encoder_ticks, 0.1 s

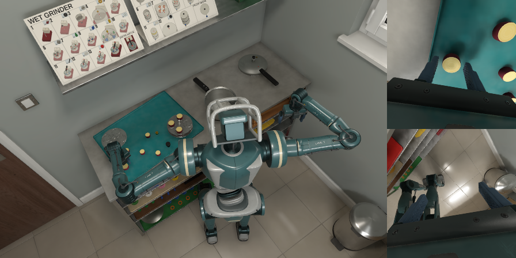R joints 35 104 -16 132 -68 96 -143, 275 -367 194, 0 0 -100, 0 -100 0, 110. L joints 92 123 -101 106 86 -82 26, 178 600 29, 0 0 -100, 67 -74 0, 54. Torso joints 358. Base. Camera -614 140 1498, 57 2 -82, -7 -100 -7
2441,3231,1867,3547,1269,3144,421,110,3099,3445,896,3258,3030,1118,2343,54,358,0,0,2048

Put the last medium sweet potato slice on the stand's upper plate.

2441,3231,1867,3547,1269,3144,421,110,3098,3443,884,3257,3027,1131,2344,54,358,0,0,2048
